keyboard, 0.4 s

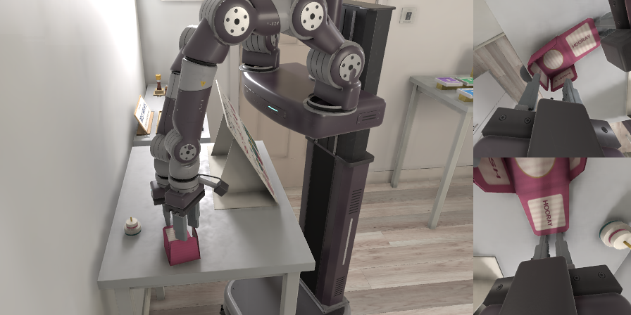R -174 646 842, -1 100 2, -94 0 -35, 16. L -114 580 720, -1 100 0, 43 0 90, 44. Base. Camera 663, 0 47 88, 100 -1 0

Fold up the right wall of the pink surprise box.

R> d2 r18 s4 k3 l1 x1
